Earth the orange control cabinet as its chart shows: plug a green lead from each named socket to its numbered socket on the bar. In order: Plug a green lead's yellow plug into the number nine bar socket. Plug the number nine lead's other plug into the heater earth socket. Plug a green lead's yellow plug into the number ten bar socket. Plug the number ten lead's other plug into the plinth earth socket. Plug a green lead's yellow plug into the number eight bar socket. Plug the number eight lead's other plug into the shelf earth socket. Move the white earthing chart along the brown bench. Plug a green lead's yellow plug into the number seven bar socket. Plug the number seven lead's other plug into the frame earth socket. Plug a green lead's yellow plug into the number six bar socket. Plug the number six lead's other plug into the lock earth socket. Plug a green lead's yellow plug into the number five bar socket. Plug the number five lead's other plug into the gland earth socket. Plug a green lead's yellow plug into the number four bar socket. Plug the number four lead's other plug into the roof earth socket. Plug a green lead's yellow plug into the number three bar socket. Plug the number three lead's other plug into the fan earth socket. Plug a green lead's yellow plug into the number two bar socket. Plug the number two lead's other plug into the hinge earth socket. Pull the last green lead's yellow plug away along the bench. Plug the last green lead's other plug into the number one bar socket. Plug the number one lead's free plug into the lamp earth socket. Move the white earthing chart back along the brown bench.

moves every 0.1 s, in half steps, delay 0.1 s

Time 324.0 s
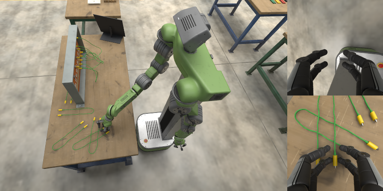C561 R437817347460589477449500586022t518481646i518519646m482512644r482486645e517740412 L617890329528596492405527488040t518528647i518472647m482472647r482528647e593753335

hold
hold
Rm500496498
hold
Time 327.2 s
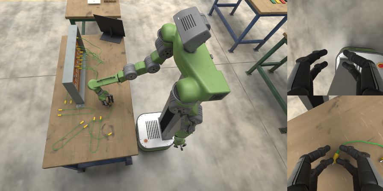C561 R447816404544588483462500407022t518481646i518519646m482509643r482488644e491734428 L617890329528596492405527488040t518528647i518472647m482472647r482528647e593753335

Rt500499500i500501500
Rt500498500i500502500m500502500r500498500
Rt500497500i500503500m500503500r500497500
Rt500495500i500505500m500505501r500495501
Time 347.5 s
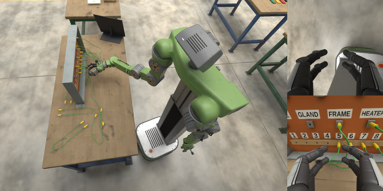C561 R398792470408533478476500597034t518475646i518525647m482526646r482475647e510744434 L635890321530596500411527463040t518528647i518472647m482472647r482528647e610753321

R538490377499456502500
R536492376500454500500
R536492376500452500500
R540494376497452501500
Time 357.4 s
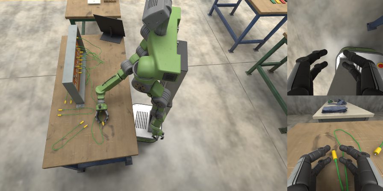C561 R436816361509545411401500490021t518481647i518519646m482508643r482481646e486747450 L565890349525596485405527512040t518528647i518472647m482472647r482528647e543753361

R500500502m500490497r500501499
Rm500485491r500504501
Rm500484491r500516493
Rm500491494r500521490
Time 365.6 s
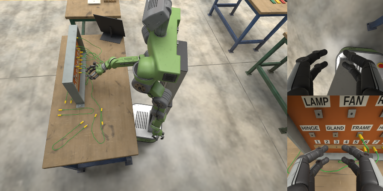C561 R405775450413547485483500599033t518475647i518525646m482525646r482475646e535740475 L565890349525596485405527512040t518528647i518472647m482472647r482528647e545753360

hold
R502500502
hold
hold
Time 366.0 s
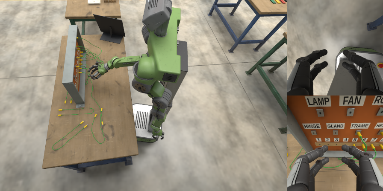C561 R408775451413547485483500599034t518475647i518525646m482525646r482475646e537739476 L565890349525596485405527512040t518528647i518472647m482472647r482528647e545753360

R502506471500488500500
R508514440500472500500
R514522409500458500500
R517526389498448502500
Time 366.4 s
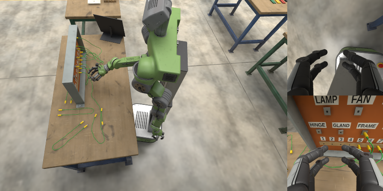C561 R409777442416547474470500596034t518475647i518525646m482525646r482475646e536741476 L565890349525596485405527512040t518528647i518472647m482472647r482528647e545753360

R524532380496444503500
R528534379496442503500
R532536379497442504500
R536538380495442505500
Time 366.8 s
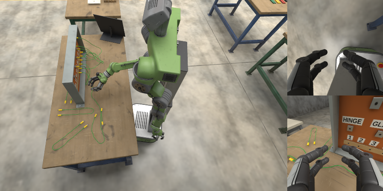C561 R415784416431545443436500577034t518475647i518525646m482525646r482475646e529747475 L565890349525596485405527512040t518528647i518472647m482472647r482528647e545753360

R539540384492440503500
R541542385492440503500
R541544385492440503500
R541548387490440503500
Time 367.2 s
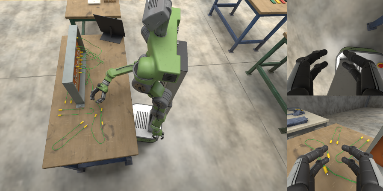C561 R424792390459540418410500545034t518475647i518525646m482525646r482475646e517753470 L565890349525596485405527512040t518528647i518472647m482472647r482528647e545753360

R538544394488442502500
R533540403488446502500
R524530424490456501500
R517520445494468499500
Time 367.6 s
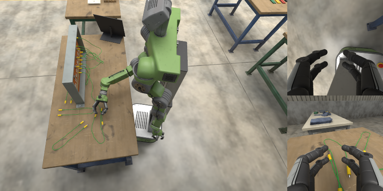C561 R432802368494533406400500506034t518475647i518525646m482525646r482475646e498754459 L565890349525596485405527512040t518528647i518472647m482472647r482528647e545753360

R508510473498482498500
R503502494500494500500
hold
hold
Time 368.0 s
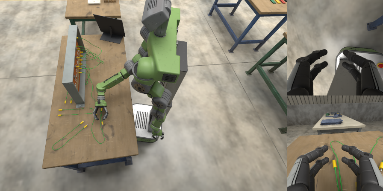C561 R434804363504531405400500496034t518475647i518525646m482525646r482475646e493753456 L565890349525596485405527512040t518528647i518472647m482472647r482528647e545753360

hold
hold
R500498500
hold
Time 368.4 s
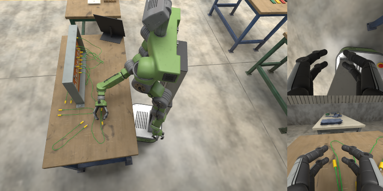C561 R434803363504531405400500496034t518475647i518525646m482525646r482475646e493753456 L565890349525596485405527512040t518528647i518472647m482472647r482528647e545753360

R502498502
hold
hold
hold
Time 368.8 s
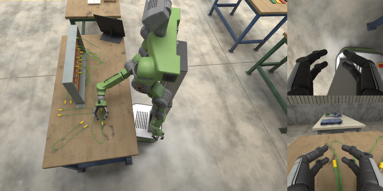C561 R434803363504531405400500496034t518475647i518525646m482525646r482475646e493753456 L565890349525596485405527512040t518528647i518472647m482472647r482528647e545753360

R500512502498498500500t500505500i500495500m500496500r500505500
R498526502498496500500
R498536502500496500500t500505500m500496500r500505500
R498538502500496502500t500503499i500496499m500496499r500504499
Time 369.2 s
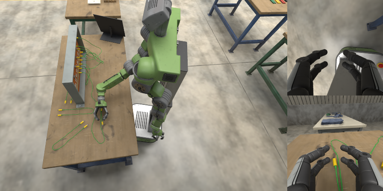C561 R434808363506531405400500493024t518480647i518521646m482522646r482479646e490753454 L565890349525596485405527512040t518528647i518472647m482472647r482528647e545753360

R500538502t500510496i500486495m500485495r500514495
R500532502500498500500t500501500i500499500m500499500r500501500
R502522502t500505499i500493498m500493498r500507498
R500514500t500495502i500506503m500506503r500494503
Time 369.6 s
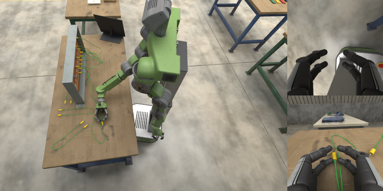C561 R434815363508530405400500492013t518485645i518514645m482515645r482486645e485752452 L565890349525596485405527512040t518528647i518472647m482472647r482528647e545753360

Ri500505502r500495502
hold
Rm500506502
Rm500506502
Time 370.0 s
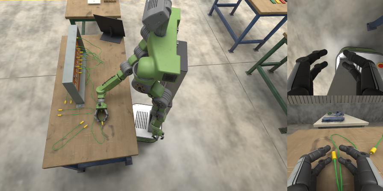C561 R434815363508530405400500492021t518481646i518519647m482516646r482482647e484752452 L565890349525596485405527512040t518528647i518472647m482472647r482528647e545753360

R500502502m500507502
hold
Rm500506502
R500500502m500506502
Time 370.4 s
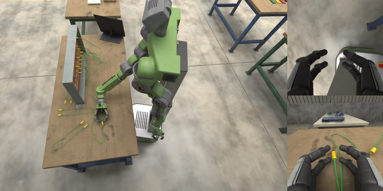C561 R434815363508530405400500492021t518481646i518519647m482518646r482481647e484752452 L565890349525596485405527512040t518528647i518472647m482472647r482528647e545753360

R501498504
hold
R500500502
Rm500503500
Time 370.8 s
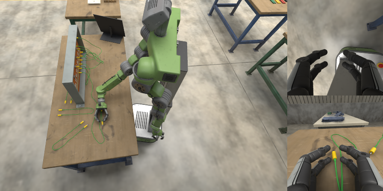C561 R434815363508531405400500492021t518481646i518519647m482521648r482481647e485752452 L565890349525596485405527512040t518528647i518472647m482472647r482528647e545753360

hold
Rm500499499r500501500
Rm500484495r500516494
Rm500483494r500517493
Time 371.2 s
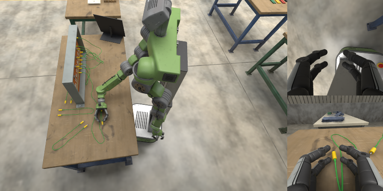C561 R434815363508530405400500492021t518481646i518519647m482518646r482485646e485752452 L565890349525596485405527512040t518528647i518472647m482472647r482528647e545753360

Rm500483493r500516493
Rm500484492r500515491
hold
hold
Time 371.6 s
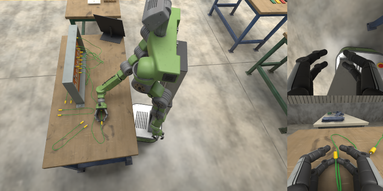C561 R434815363508531405400500492021t518481646i518519647m482510643r482493642e485752452 L565890349525596485405527512040t518528647i518472647m482472647r482528647e545753360

hold
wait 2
R500490502
R502480502
R502464502
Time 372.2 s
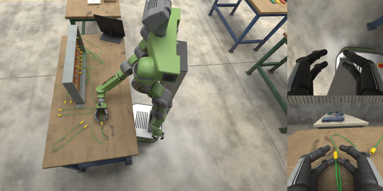C561 R434814363508531405400500492021t518481646i518519647m482510643r482493642e486752453 L565890349525596485405527512040t518528647i518472647m482472647r482528647e545753360

R502454502
R500454502
R500464502
R500480502
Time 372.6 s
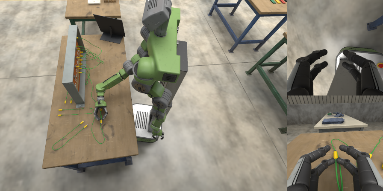C561 R434805363508531405400500492021t518481646i518519647m482510643r482493642e491753455 L565890349525596485405527512040t518528647i518472647m482472647r482528647e545753360

hold
hold
hold
R500498502
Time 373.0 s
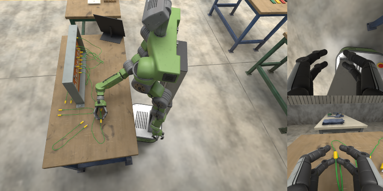C561 R434804363508531405400500492021t518481646i518519647m482510643r482493642e491753455 L565890349525596485405527512040t518528647i518472647m482472647r482528647e545753360

hold
hold
hold
hold
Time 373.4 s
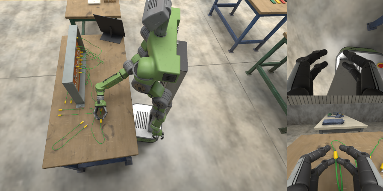C561 R434804363508530405400500492021t518481646i518519647m482510643r482493642e491753455 L565890349525596485405527512040t518528647i518472647m482472647r482528647e545753360

hold
R492484517504512499500
R481464537510528501500
R472446562512546500500e592512552
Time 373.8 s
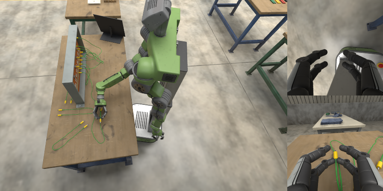C561 R431801366499534406400500501022t518481646i518519647m482510643r482493642e497754459 L565890348526596485405527512040t518528647i518472647m482472647r482528647e545753360

R463436582514558498500e598508553
R457434597512564496500e591498548
R453438603510564497500
R454452607508562497500
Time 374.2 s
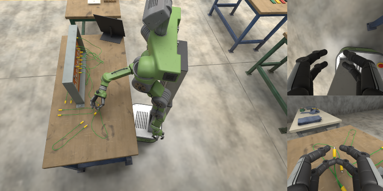C561 R422788386461543419410500543022t518481646i518519647m482507642r482496640e516753469 L565890349525596485405527512040t518528647i518472647m482472647r482528647e543753361

R454460611504562497500
R459468616500562500500
R466474620498560502500
R474478623497558506500
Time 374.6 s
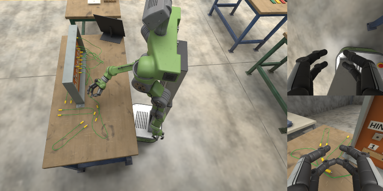C561 R412780414428544446441501581022t518481646i518519647m482507642r482496640e528749474 L565890349525596485405527512040t518528647i518472647m482472647r482528647e543753361

R480480624495558509500
R483484625496556513500
R478486620496552515500
R459490602496544513500
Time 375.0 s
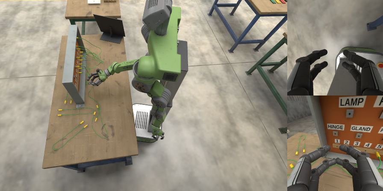C561 R408776437411536473471500596022t518481646i518519647m482507642r482496640e537746477 L565890349525596485405527512040t518528647i518472647m482472647r482528647e543753361

R440494581497538510500
R434498549501526508500
R444500520
R467502507500504500500
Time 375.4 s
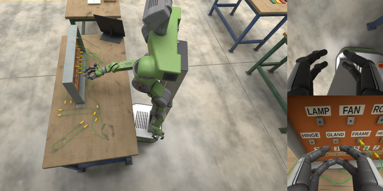C561 R396774448405530489488500599022t518481646i518519647m482507642r482496640e530749474 L565890349525596485405527512040t518528647i518472647m482472647r482528647e543753361

hold
R500502502
hold
R500500500
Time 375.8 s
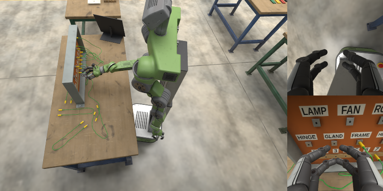C561 R395774449405531489489501599022t518481646i518519647m482507642r482496640e528749474 L565890349525596485405527512040t518528647i518472647m482472647r482528647e543753361

hold
R502500502t500495500i500505500m500516505r500480507
R510500503t500494500i500506500m500519505r500478507
R521500503m500517504
